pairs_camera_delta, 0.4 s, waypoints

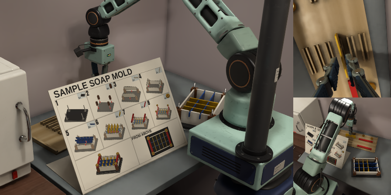R -170 -24 1677, -3 90 43, -75 -30 58, 18. Base. Camera 796, 3 -90 -43

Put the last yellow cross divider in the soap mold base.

position x=-1 y=+33 z=+15 | base forward=+0 left=+0 turn_left=+0.0
